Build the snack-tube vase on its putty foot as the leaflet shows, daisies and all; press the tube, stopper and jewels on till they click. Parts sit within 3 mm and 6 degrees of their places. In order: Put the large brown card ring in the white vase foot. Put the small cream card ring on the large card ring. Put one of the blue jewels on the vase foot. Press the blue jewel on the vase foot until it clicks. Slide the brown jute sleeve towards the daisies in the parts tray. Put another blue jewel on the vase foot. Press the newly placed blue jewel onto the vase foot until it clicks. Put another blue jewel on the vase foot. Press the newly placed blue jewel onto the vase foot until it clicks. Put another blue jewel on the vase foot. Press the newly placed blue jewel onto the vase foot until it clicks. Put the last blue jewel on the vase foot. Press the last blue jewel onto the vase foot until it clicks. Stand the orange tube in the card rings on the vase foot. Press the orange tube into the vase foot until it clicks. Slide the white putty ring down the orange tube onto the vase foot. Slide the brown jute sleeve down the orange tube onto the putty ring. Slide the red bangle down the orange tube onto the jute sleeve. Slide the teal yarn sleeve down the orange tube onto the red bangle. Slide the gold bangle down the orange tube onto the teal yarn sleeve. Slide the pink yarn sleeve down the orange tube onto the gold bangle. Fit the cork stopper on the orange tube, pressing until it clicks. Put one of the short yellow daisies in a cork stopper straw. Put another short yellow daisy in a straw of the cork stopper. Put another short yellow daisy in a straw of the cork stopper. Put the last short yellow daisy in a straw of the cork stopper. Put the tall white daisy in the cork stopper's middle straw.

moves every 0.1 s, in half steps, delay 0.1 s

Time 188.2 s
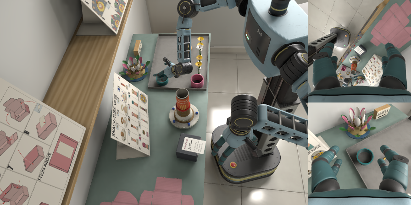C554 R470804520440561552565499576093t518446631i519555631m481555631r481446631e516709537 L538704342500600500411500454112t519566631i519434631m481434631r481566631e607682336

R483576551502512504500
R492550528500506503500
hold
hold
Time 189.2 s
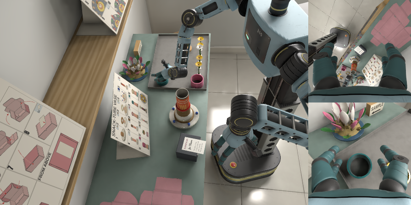C554 R467818531443559558571500570093t518446631i519555631m481555631r481446631e520720532 L538704342500600500411500454112t519566631i519434631m481434631r481566631e607682336

hold
hold
hold
R502526501
R503550500
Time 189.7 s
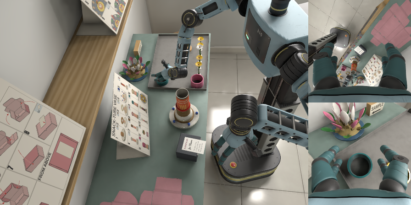C554 R467818530443559558571500570093t518446631i519555631m481555631r481446631e520721532 L538704342500600500411500454112t519566631i519434631m481434631r481566631e607682336

R504558501
R504548501
R504530501
hold
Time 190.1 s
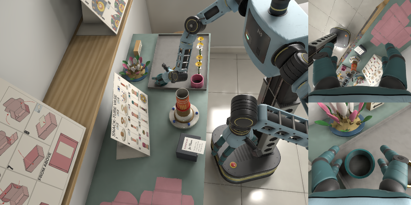C554 R467826530443559558572500570093t518446631i519555631m481555631r481446631e524728527 L538704342500600500411500454112t519566631i519434631m481434631r481566631e607682336

R502504501
Rt500506500i500494500m500493500r500506500
Rt500512500i500488500m500487500r500512500
Rt500512500
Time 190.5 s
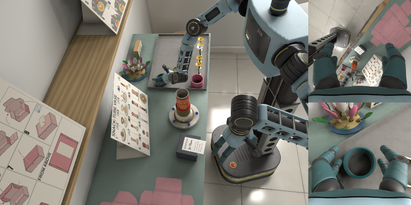C554 R467828530443559558571500570091t518447631i519554631m481554631r481447631e525729525 L538704342500600500411500454112t519566631i519434631m481434631r481566631e607682336

Rt500502500i500497500m500496500r500504500
Rt500503500i500494500m500492500r500508500
Rt500506500i500489500m500486500r500514500
Rt500508500i500487500m500484500r500517500
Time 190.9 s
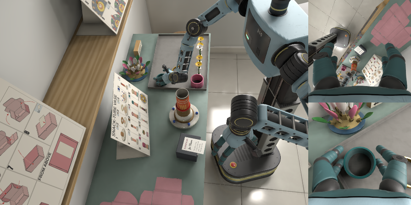C554 R467828530443559558571500570071t518457631i519544631m481546631r481454631e525729525 L538704342500600500411500454112t519566631i519434631m481434631r481566631e607682336

Rt500506500i500490500m500484500r500516500
Rt500497500i500505500m500496500r500505500
Rm500495500r500505500
Rm500494500r500506500
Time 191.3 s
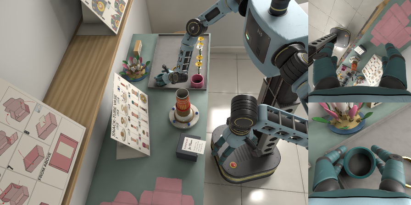C554 R467828530443559558571500570055t519463631i519534631m481545631r481454631e525729525 L538704342500600500411500454112t519566631i519434631m481434631r481566631e607682336

Rm500493500r500507500
Rm500492501r500508500
Rm500491501r500509500
Rm500490501r500510500
R502486501m500489500r500511500
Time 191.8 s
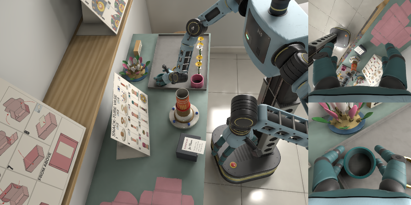C554 R467828530443559558571500570067t518458631i519542631m481546631r481454631e525729525 L538704342500600500411500454112t519566631i519434631m481434631r481566631e607682336

R502462501m500489500r500512500
R500434503m500488500
R502410504m500487500r500513500
R506398492498498499500m500487499r500514500
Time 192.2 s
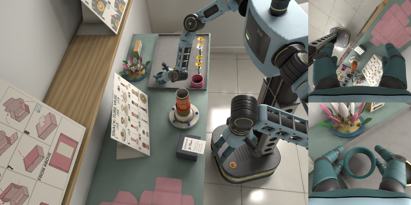C554 R467820530443559557571500570067t518458631i519542631m481545631r481454631e521722532 L538704342500600500411500454112t519566631i519434631m481434631r481566631e607682336

R515394473498494499500m500486499r500515500e470416545
R523396451500488497500m500485499r500516499
R533402431500484497500m500485499
R539408417498480496500m500484499r500517499
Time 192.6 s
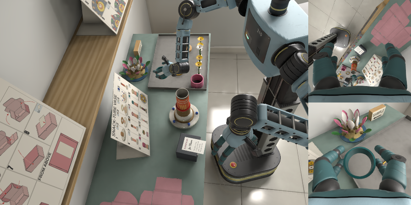C554 R469804525441560554568500574067t518458631i519542631m481545631r481454631e517711538 L538704342500600500411500454112t519566631i519434631m481434631r481566631e607682336

R543414410498478496500r500518499
R542418407498478499500m500483499
R545420404498478499500m500482499r500519499
R545422401500476500500m500481499r500520499
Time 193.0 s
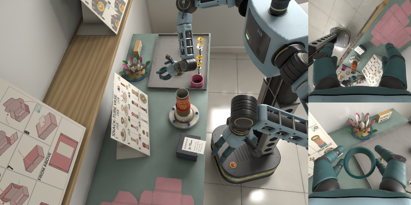C554 R476790509436562545558500582067t518458631i519542631m481545631r481455631e514702539 L538704342500600500411500454112t519566631i519434631m481434631r481566631e607682336

R545422401500476500500e484464463
R545422401500474500500m500480499r500521499
R547422401500474500500m500479498r500522498
R547424401502474501500
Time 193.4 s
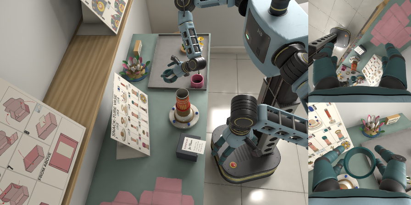C554 R483777492430562535545500589067t518458631i519542631m481545631r481455631e512697534 L538704342500600500411500454112t519566631i519434631m481434631r481566631e607682336

R546424400500476503500m500478498r500523498
R546430400502476504500m500478498
R549436397502474504500m500477498r500524498e494476427
R547454401502474504500e499470412
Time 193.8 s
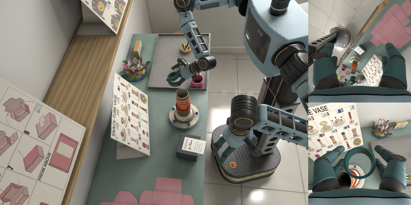C554 R490765475425561525532500595067t518458631i519542631m481545631r481455631e510692525 L538704342500600500411500454112t519566631i519434631m481434631r481566631e607682336

R543480413502478504500m500476498r500525497e503478413
R533510434502484504500m500475498r500526497
R519534459500488503500
R511540481m500474497r500527497
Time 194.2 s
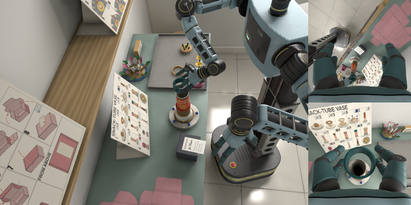C554 R497762460421559517521499598067t518458631i519542631m481545631r481455631e510689511 L538704342500600500411500454112t519566631i519434631m481434631r481566631e607682336

R505528494
Rm500473497r500528496
Rm500472497r500529496
hold
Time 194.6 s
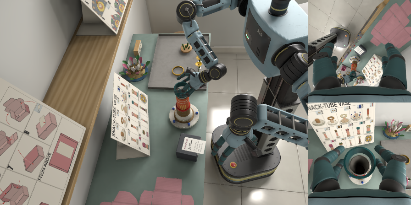C554 R497767458421559515518500598067t518458631i519542631m481545631r481455631e511693507 L538704342500600500411500454112t519566631i519434631m481434631r481566631e607682336

Rm500471497r500530496
R503502503
R503508503m500470496r500531496
R502516504498500499500
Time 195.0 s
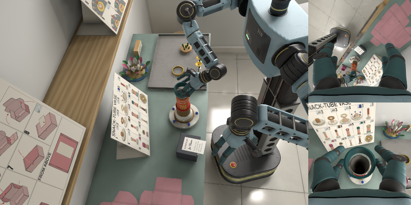C554 R497767458421559515518500598067t518458631i519542631m481545631r481455631e511693507 L538704342500600500411500454112t519566631i519434631m481434631r481566631e607682336

R500520503m500469496r500532495
R500522503
R503526503m500468496r500533495
R503536503m500468495
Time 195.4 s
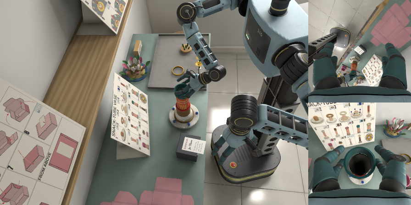C554 R497771458421559515518500598067t518458631i519542631m481545631r481456631e512694507 L538704342500600500411500454112t519566631i519434631m481434631r481566631e607682336

R503550503m500467495
R502564501r500534494
R503576503m500466495r500535494
R502582501
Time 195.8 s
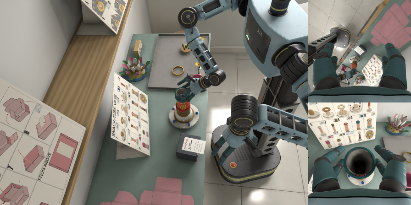C554 R497780458421559515518500598067t518458631i519542631m481545631r481456631e513699505 L538704342500600500411500454112t519566631i519434631m481434631r481566631e607682336

R503582503m500465494
R503576503m500464494r500536494
R503558503r500537493
R503540503m500463494
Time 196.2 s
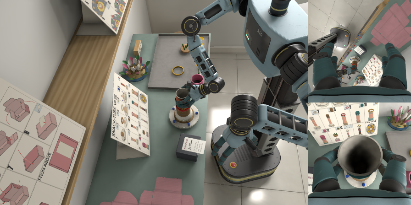C554 R497793458421559515519500598067t518458631i519542631m481545631r481455631e516708502 L538704342500600500411500454112t519566631i519434631m481434631r481566631e607682336

R503522503m500462493r500538493
hold
Rm500461493r500539492
Rm500460492
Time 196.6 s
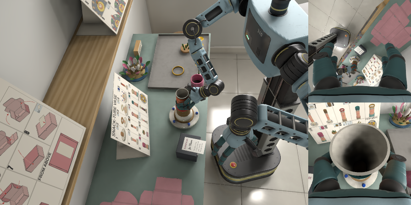C554 R497797458421559514518500598067t518458631i519542631m481545631r481455631e517712501 L538704342500600500411500454112t519566631i519434631m481434631r481566631e607682336

Rr500540492
Rm500459492
Rm500459491r500541491
Rm500458491
Rr500542491
R502500504
Rm500457491
Rm500457490r500543490
Rm500456490
hold
Rr500544490
Rt500487500i500513500m500467498r500533498
Rt500478500i500522500m500477504r500523504
Rm500480505r500519505
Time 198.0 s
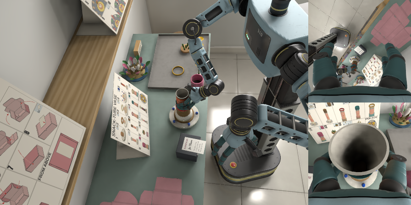C554 R498797458421559514518500598079t518452632i519547632m481545632r481455632e517712501 L538704342500600500411500454112t519566631i519434631m481434631r481566631e607682336

Rm500483505r500516505
Rm500487503r500513503
Rm500490502r500509502
Rm500494501r500506501
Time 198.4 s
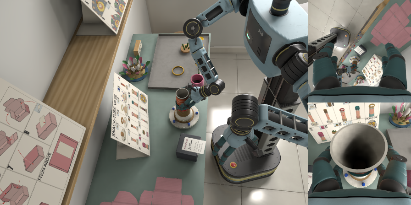C554 R498797458421560514518500598111t518436631i519563631m481546636r481454636e517711501 L538704342500600500411500454112t519566631i519434631m481434631r481566631e607682336

R497502503m500497501r500503501
Rm500501500r500499500
Rm500503499r500497499
Rm500506498r500494498
Rm500509497r500491497
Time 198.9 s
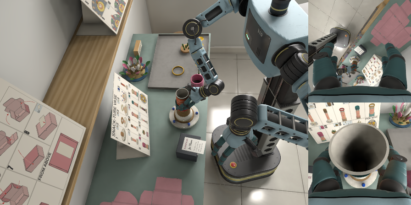C554 R497797458421560514518500598111t518436631i519564631m481548636r481452636e517712501 L538704342500600500411500454112t519566631i519434631m481434631r481566631e607682336

R504496501m500512496r500488496
R523482498m500511496r500489496
R546466495
R570446489
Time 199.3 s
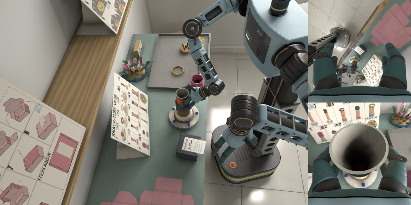C554 R499796458421560514518500598111t518436631i519564631m481560632r481440632e517711501 L538704342500600500411500454112t519566631i519434631m481434631r481566631e607682336

R583432486e501480474
R576418488m500501500e497458466
R558408494e494436464
R538418508500504500500e491430474
